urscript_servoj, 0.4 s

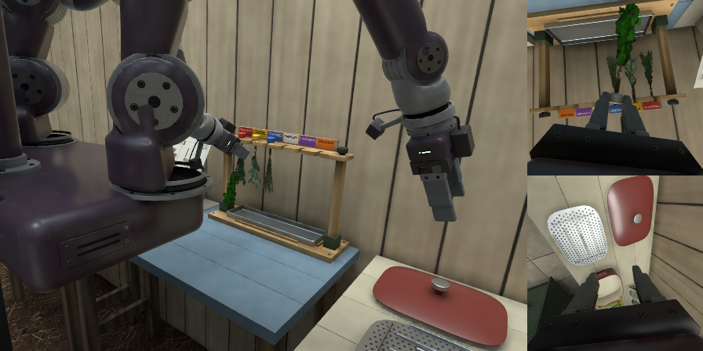R joints 45 2 38 102 -1 12 49, 363 -491 1120, 31 -31 -90, 95 0 32, 60. L joints -33 6 55 104 40 -49 -28, 488 37 1101, 88 1 -48, 13 96 26, 25. Torso joints 833. Base. Camera -201 -537 1277, 79 56 -26, 59 -81 5
servoj([0.7803, 0.0416, 0.6556, 1.7800, -0.0168, 0.2142, 0.8590]) # right
rq_move(92) # right
servoj([-0.5842, 0.1080, 0.9595, 1.8098, 0.7055, -0.8635, -0.4926]) # left
rq_move(188) # left
set_torso([0.833])
set_base([0.000, 0.000, 0.0000])

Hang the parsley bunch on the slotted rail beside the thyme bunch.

servoj([0.7799, 0.0404, 0.6553, 1.7811, -0.0141, 0.2152, 0.8566]) # right
servoj([-0.6236, 0.2619, 0.8393, 1.5614, 0.8582, -0.7828, -0.4203]) # left
rq_move(207) # left
